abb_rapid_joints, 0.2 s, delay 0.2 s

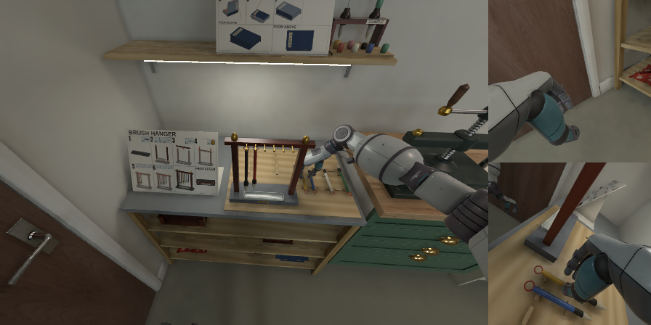R joints 63 47 -62 70 103 -68 -77, 725 -321 866, 3 -1 -100, 10 100 0, 17, tips 21 39 153, 30 77 155, 6 77 154. L joints -6 24 -43 67 -42 -61 155, 215 324 365, 25 1 -97, -25 -97 -7, 40, tips 21 -27 153, 30 -88 154, 6 -88 155. Torso joints 554. Base. Camera 130 -2 1537, 72 -2 -70, -3 -100 0
T_ROB_R: MoveAbsJ [63.2,47.1,-61.6,69.6,103.0,-67.6,-76.9], vmax, fine, tool0;
T_ROB_R: g_MoveTo 17.1;
T_ROB_R: Set_thumb [21.1,39.5,153.3];
T_ROB_R: Set_index [30.3,77.0,154.8];
T_ROB_R: Set_middle [6.3,76.8,154.3];
T_ROB_L: MoveAbsJ [-5.9,23.6,-42.9,67.4,-42.1,-61.2,155.1], vmax, fine, tool0;
T_ROB_L: g_MoveTo 40.4;
T_ROB_L: Set_thumb [21.5,-27.4,153.4];
T_ROB_L: Set_index [29.7,-88.5,154.4];
T_ROB_L: Set_middle [6.0,-87.9,154.9];
Set_torso [553.6];
Set_base [0.0,0.0,0.0];

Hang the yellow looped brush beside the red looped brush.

T_ROB_R: MoveAbsJ [62.0,45.2,-61.4,66.5,102.7,-67.1,-79.7], vmax, fine, tool0;
T_ROB_R: g_MoveTo 16.6;
T_ROB_R: Set_thumb [21.2,39.2,153.3];
T_ROB_L: g_MoveTo 40.3;
T_ROB_L: Set_thumb [21.6,-27.3,153.5];
T_ROB_L: Set_index [29.7,-88.0,154.6];
T_ROB_L: Set_middle [5.9,-88.2,154.5];
Set_base [0.0,0.1,0.0];
